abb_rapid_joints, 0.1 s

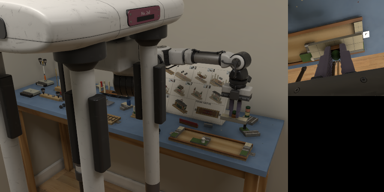R joints -16 90 85 117 -93 -95 -101, 560 -293 146, 0 1 -100, 0 -100 -1, 16. Torso joints 676. Base. Camera -561 -545 655, 79 49 -36, 52 -86 -2
MoveAbsJ [-15.7,90.2,85.1,116.9,-92.6,-94.7,-101.4], vmax, fine, tool0;
g_MoveTo 15.6;
Set_torso [676.0];
Set_base [0.0,0.0,0.0];

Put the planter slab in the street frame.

MoveAbsJ [-15.5,88.6,87.2,116.9,-90.3,-93.6,-101.5], vmax, fine, tool0;
g_MoveTo 0.3;
Set_base [0.1,-0.1,0.0];
